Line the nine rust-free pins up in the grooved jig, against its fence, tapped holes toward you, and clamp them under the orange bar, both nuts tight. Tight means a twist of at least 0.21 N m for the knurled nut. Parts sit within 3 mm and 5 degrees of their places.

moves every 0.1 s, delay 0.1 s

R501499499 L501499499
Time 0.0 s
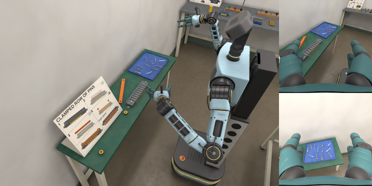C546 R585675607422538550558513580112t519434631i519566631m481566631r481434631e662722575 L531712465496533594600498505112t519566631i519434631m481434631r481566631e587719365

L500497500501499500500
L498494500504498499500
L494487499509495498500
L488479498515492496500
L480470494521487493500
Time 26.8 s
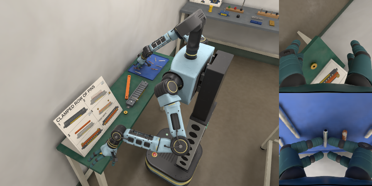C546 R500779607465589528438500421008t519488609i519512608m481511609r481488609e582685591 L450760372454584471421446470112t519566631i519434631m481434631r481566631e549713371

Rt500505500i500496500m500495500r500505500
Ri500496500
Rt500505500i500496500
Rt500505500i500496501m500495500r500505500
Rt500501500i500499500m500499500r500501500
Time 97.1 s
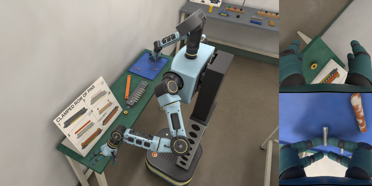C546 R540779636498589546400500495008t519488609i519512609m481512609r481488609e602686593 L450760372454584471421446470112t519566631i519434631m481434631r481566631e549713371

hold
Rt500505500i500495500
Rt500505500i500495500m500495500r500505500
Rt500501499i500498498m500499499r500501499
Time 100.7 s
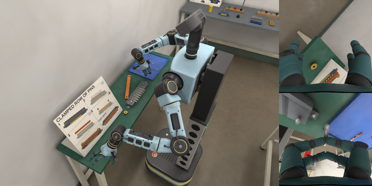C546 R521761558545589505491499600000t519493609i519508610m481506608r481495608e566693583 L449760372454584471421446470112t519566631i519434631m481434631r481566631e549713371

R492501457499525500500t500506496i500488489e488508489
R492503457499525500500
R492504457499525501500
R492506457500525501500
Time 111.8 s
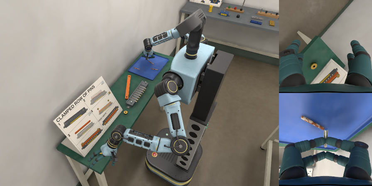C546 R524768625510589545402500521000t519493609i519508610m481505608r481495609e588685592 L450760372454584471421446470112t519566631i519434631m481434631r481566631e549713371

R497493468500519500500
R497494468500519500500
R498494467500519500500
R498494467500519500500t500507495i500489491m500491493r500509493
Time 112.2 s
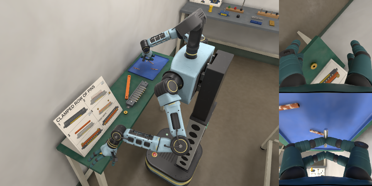C546 R523765614519589541410499543000t519493609i519508610m481505608r481495609e582685591 L449760372454584471421446470112t519566631i519434631m481434631r481566631e549713371

R498494467500519500500t500506495i500490492m500492494r500508494
R498494468500519499500t500507495i500489491m500491493r500509493
R497495468499519499500t500506495i500490492m500492494r500508494
R497495469499519500500t500506496i500491493m500493495r500507495
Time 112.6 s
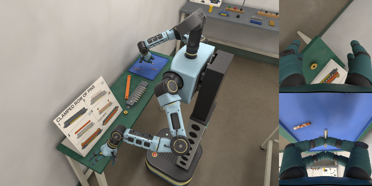C546 R522764604527589537419500559000t519493609i519508610m481505608r481495609e579686590 L449760372454584471421446470112t519566631i519434631m481434631r481566631e549713371

R498496468500519500500t500505497i500492494m500494496r500506496e483502494
R498496468500519500500t500504497i500493494m500495496r500505496
R498496468500519500500i500493495m500496497r500504497
R498496468500519500500i500492494m500495496r500506496
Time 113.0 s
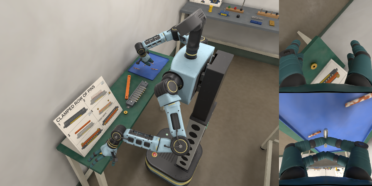C546 R521762593534589530435500576000t519493610i519508610m481506609r481494609e573687588 L449760372454584471421446470112t519566631i519434631m481434631r481566631e549713371

R498496469500519500500i500493495m500496497r500505496
R498497469500519500500
R498497469499519500500
R498498468499519500500
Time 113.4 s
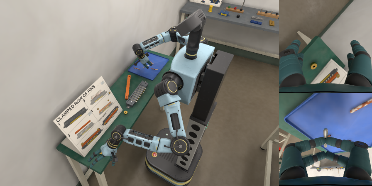C546 R520761583540589522452499588000t519493610i519508610m481506609r481494609e569689586 L449760372454584471421446470112t519566631i519434631m481434631r481566631e549713371

R498498468499519500500
R498498468500519500500
R498498468500520500500i500492494m500494496r500506496
R499498468500520500500t500505496i500491493m500493495r500507495e491503494
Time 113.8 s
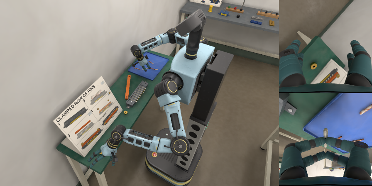C546 R519761574543589514469500595000t519493610i519508610m481506609r481494609e567690584 L449760372454584471421446470112t519566631i519434631m481434631r481566631e549713371

R499499469500519500500t500506496i500490492m500492494r500508494
R499499469499519500500t500507495i500489491m500491493r500509493
R498500469499519500500t500506495i500490492m500493494r500508494
R498500469499519500500t500504497i500493495m500496497r500504497
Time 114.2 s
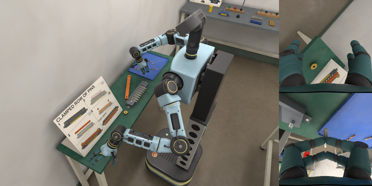C546 R518761564545589505490500599000t519493610i519508610m481505609r481495609e564692582 L449760372454584471421446470112t519566631i519434631m481434631r481566631e549713371

R498501469500519500500
R499501468500519500500
R499501468500519500500
R499502468500519500500i500492494m500494496r500506496
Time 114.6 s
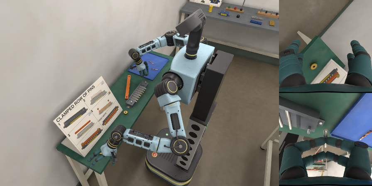C546 R517761552545589494513499599000t519493610i519508610m481506609r481494609e562695580 L449760372454584471421446470112t519566631i519434631m481434631r481566631e549713371

R499503469499519500500i500493495m500495497r500505497
R499504469499519500500i500493494r500505496
R499506469499519500500i500493495
R499508471500518500500
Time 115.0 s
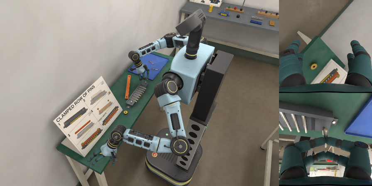C546 R516762543544589486531500595000t519493610i519508610m481506609r481494609e562697579 L449760372454584471421446470112t519566631i519434631m481434631r481566631e549713371

R499510475500516501500i500493494m500495496
R500511482500511501500i500493495m500495497e499505497
R501511490
R501508495500503500500
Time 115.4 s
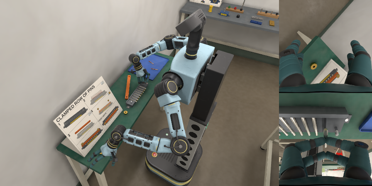C546 R515765535541589480546500589000t519493610i519508610m481506609r481494609e561700577 L449760372454584471421446470112t519566631i519434631m481434631r481566631e549713371

hold
hold
hold
hold
hold
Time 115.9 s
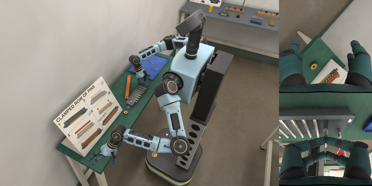C546 R515767535541589479547499588000t519493610i519508610m481506609r481494609e561700577 L449760372454584471421446470112t519566631i519434631m481434631r481566631e549713371

hold
R502499501
R502499502
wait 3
R501509500
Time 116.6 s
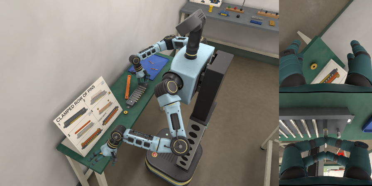C546 R515767535541589479547499588000t519493610i519508610m481506609r481494609e561700577 L449760372454584471421446470112t519566631i519434631m481434631r481566631e549713371

R501517500
R501520500
R501516501
R499509502
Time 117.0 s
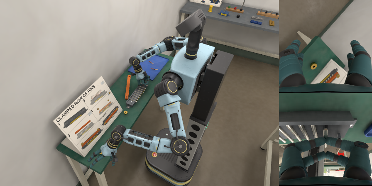C546 R515772535541589479547499588000t519493610i519508610m481506609r481494609e561702576 L449760372454584471421446470112t519566631i519434631m481434631r481566631e549713371

R498505502i500493494m500495496
R498502502i500491493m500494495r500506495
Ri500493495m500495497r500505497
Ri500493494m500495496r500505496
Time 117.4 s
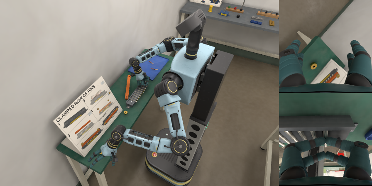C546 R515773535541589479547499588000t519493610i519507610m481506609r481494609e560703575 L450760372454584471421446470112t519566631i519434631m481434631r481566631e549713371

Ri500492493m500494495r500506495
Rt500506496i500491492m500493494r500507494
Ri500490492m500492494r500508494
Rt500505496i500492493m500494495r500507495
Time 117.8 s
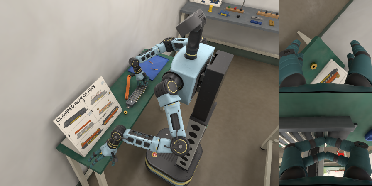C546 R514773535541589479547499588000t519493610i519507610m481505608r481494608e560703575 L449760372454584471421446470112t519566631i519434631m481434631r481566631e549713371

Rt500502499i500497498m500498499r500502499
Rt500499500i500501500m500501500r500499500
Rt500496500i500504500m500503500r500496500
Rt500494500i500506500m500505500r500495500
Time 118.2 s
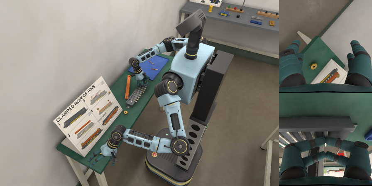C546 R514773536541589479547499588000t519493610i519508610m481507609r481493609e560703575 L449760372454584471421446470112t519566631i519434631m481434631r481566631e549713371

Ri500504500
Rt500498499r500497500
Rm500502500
R501499500i500500499
R501494500
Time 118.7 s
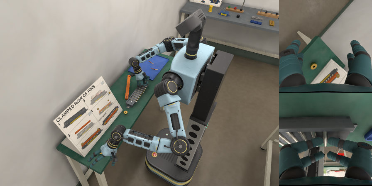C546 R514773536541589479547499588008t519488609i519512610m481511609r481489609e560703575 L449760372454584471421446470112t519566631i519434631m481434631r481566631e549713371

R501488500
R502479500
R502471501
R502466501
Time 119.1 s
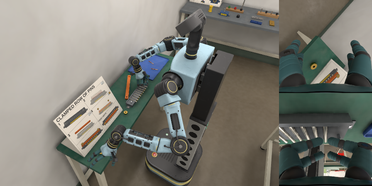C546 R514769535540589479547499588008t519488609i519512609m481512609r481488609e560702575 L449760372454584471421446470112t519566631i519434631m481434631r481566631e549713371

R501466500
R501475500
R501485500
hold
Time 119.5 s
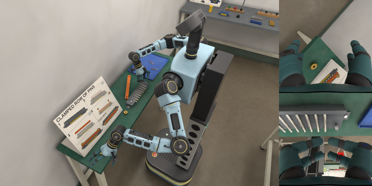C546 R514760536540589479547499588008t519488609i519512609m481512609r481488609e561698578 L449760372454584471421446470112t519566631i519434631m481434631r481566631e549713371

R501497500499500500500
hold
hold
Rt500500501i500500501m500501501r500499501
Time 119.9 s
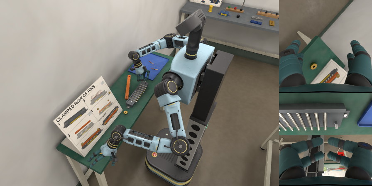C546 R514759535540589478547500588008t519488609i519512609m481512609r481488609e561698578 L449760372454584471421446470112t519566631i519434631m481434631r481566631e549713371

Rt500494508i500506508m500506508r500494508
Rt500479519i500522519m500522519r500478519
Rt500460522i500541522m500542522r500458522
Rt500454514i500544516m500544516r500456516
hold
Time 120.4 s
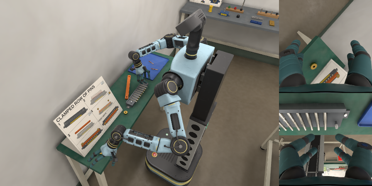C546 R514759535540589478547500588078t519451633i519545632m481545632r481455632e561698578 L449760372454584471421446470112t519566631i519434631m481434631r481566631e549713371

Rt500483498i500521499m500521499r500479499
hold
hold
R500496501501497501500t500505500i500495499m500495499r500505499
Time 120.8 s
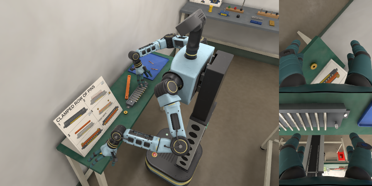C546 R514759535540589478547500588112t519435631i519565631m481565631r481435631e561698578 L449760372454584471421446470112t519566631i519434631m481434631r481566631e549713371

R497491501501493502500t500513500i500488500m500488500r500512500
R490489501502481504500t500513500i500488500m500488500r500512500e485488493
R482489501502469507500t500512500i500488500m500488500r500511500
R474492501502456510500t500512500i500489500m500489500r500511500
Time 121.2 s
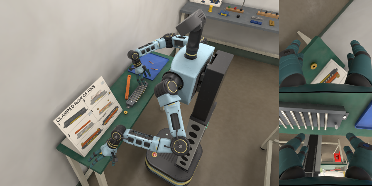C546 R511756536540591486532500595088t519448631i519553631m481553631r481447631e558695576 L449760372454584471421446470112t519566631i519434631m481434631r481566631e549713371

R469495501501447513500t500512500i500488500m500488500r500511500
R467498502499441514500t500512500i500489500m500488500r500511500
R466501503497439514500t500512500i500489500m500488500r500511500e485488489
R466505503495439514500t500512500i500488500m500488500r500511500e490490493
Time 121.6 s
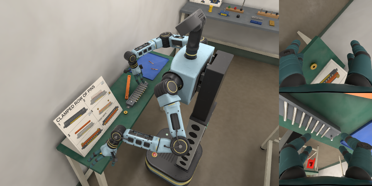C546 R501756537529596507473501596061t519463631i519540631m481540631r481459631e551691572 L449760372454584471421446470112t519566631i519434631m481434631r481566631e549713371

R465508504493438513500t500511500i500488500m500488500r500511500e495493497
R465510504491438512500t500505500i500489500m500490500r500511500e498497499
R465513505489439511500t500503500i500495500m500495500r500505500e500501500
R466517505487441508500i500499500m500499500e501506498
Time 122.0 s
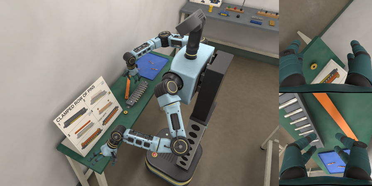C546 R491758538512599511424502565041t519472631i519529631m481529631r481470632e549690570 L449760372454584471421446470112t519566631i519434631m481434631r481566631e550713371

R469520505487445506500t500506499i500494498m500493498r500506498e497508494
R477521504490457504500t500501500i500499500m500499500r500501500
R484518503493471504500i500499500m500499500r500502500
R492513501
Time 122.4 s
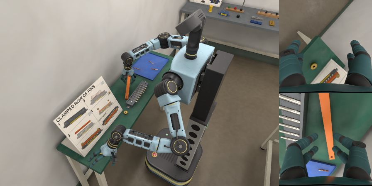C546 R481764539502600502401502515035t519475631i519526631m481526631r481473631e548692569 L449760372454584471421446470112t519566631i519434631m481434631r481566631e550713371

R497507501498493502500
hold
hold
hold
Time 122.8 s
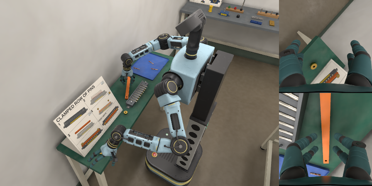C546 R479767540500600500400500505037t519474631i519527631m481526631r481473631e548693568 L449760372454584471421446470112t519566631i519434631m481434631r481566631e550713371

hold
R501511500
R501522501
R501526501
R501523501
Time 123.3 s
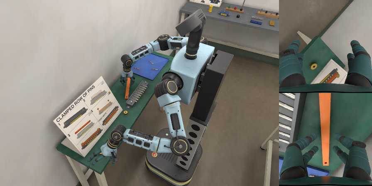C546 R479771540500600500400500505037t519474631i519527631m481526631r481473631e548695567 L449760372454584471421446470112t519566631i519434631m481434631r481566631e550713371

R501517500
R502513500
R501508501
hold
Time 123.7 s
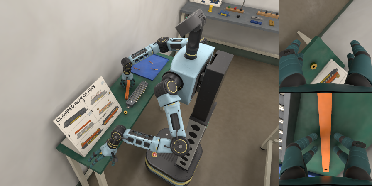C546 R479776540500600500400500506037t519474631i519527631m481526631r481473631e548698565 L449760372454584471421446470112t519566631i519434631m481434631r481566631e550713371

R501502500
hold
hold
hold
Rt500506500i500494500m500494500r500506500
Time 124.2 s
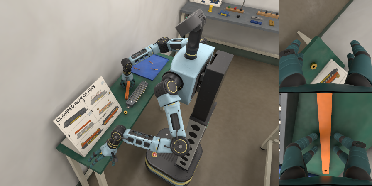C546 R479777540500600500400500506037t519474631i519527631m481526631r481473631e548699565 L449760372454584471421446470112t519566631i519434631m481434631r481566631e550713371

Rt500512500i500488500m500488500r500512500
Rt500512500i500488500m500488500r500512500
Rt500503500i500496500m500497500r500503500
Rt500506497i500489496m500489496r500510496
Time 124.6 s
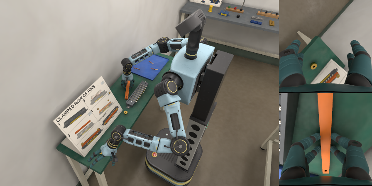C546 R479777540500600500400500505021t519482632i519519632m481519632r481482632e548699565 L449760372454584471421446470112t519566631i519434631m481434631r481566631e550713371

Rt500516492i500475487m500474487r500524488
Rt500525487i500464478m500463478r500536478
hold
R502498500t500523488m500465479
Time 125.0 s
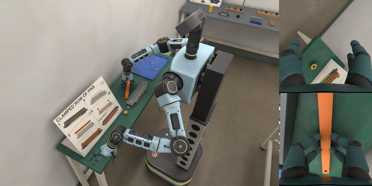C546 R479778540500600500400500505017t519484630i519517631m481517631r481484630e548699565 L449760372454584471421446470112t519566631i519434631m481434631r481566631e550713371

Rr500533480
R501496500
R501493500
R501486500
R501477501
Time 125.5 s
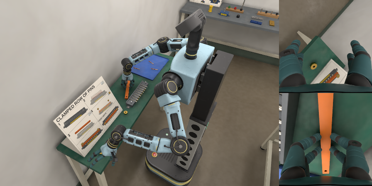C546 R479776540500600500400500506017t519484630i519517631m481517631r481484630e548698565 L449760372454584471421446470112t519566631i519434631m481434631r481566631e550713371

R504469498500501500500
R509463493500504500500e503482512
R516465485500508500500
R523472479500512500500
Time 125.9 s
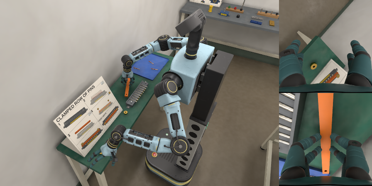C546 R480767539500600500400500508017t519484630i519517631m481517631r481484630e549693569 L449760372454584471421446470112t519566631i519434631m481434631r481566631e550713371

R528482473500515500500
R531488471500517499500
R532492470500518499500
R533495470500519499500
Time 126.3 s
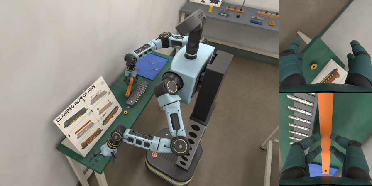C546 R487762532499600500402499521017t519484630i519517631m481517631r481484630e551692572 L449760372454584471421446470112t519566631i519434631m481434631r481566631e550713371

R532498470499518500500e503503502
R529501472499516500500
R524504478499513500500
R518506484500509499500
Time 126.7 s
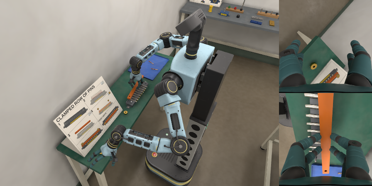C546 R497761521500600500409500541017t519484630i519517631m481517631r481484630e553694573 L449760372454584471421446470112t519566631i519434631m481434631r481566631e549713371

R511506491
R506504495500503500500
R503501498t500522489m500465478
hold
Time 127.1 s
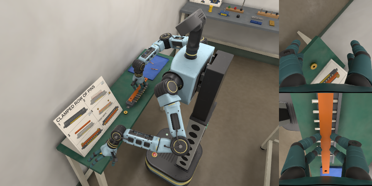C546 R501763518500600500412500547017t519484630i519517631m481517631r481484630e553695572 L449760372454584471421446470112t519566631i519434631m481434631r481566631e549713371

hold
hold
R501501500
R502504500500499500500
R502506500
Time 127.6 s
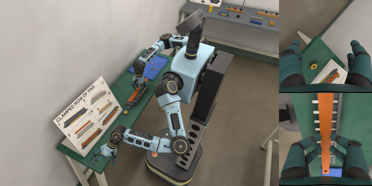C546 R501763518500600500412500547017t519484630i519517631m481517630r481484630e553695572 L449760372454584471421446470112t519566631i519434631m481434631r481566631e549713371

R502506500
R501506500
R501506500
hold
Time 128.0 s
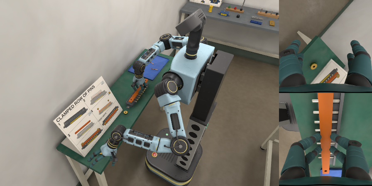C546 R501765518500600500412500547017t519484630i519517631m481517630r481484630e553696572 L449760372454584471421446470112t519566631i519434631m481434631r481566631e549713371

hold
hold
hold
R501503500
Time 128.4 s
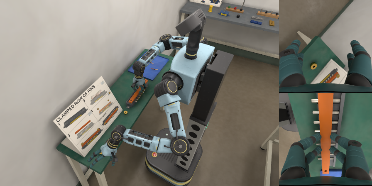C546 R501766517500600500412500547017t519484630i519517631m481517630r481484630e553697572 L449760372454584471421446470112t519566631i519434631m481434631r481566631e549713371

R501506500
R502509500
R502510500
hold
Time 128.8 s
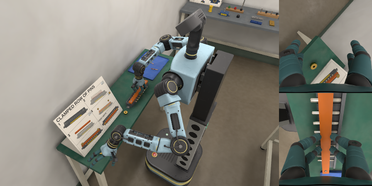C546 R501769517500600500412500547017t519484630i519517631m481517630r481484630e553697571 L449760372454584471421446470112t519566631i519434631m481434631r481566631e549713371

R501504500
hold
hold
Rt500521490i500465478
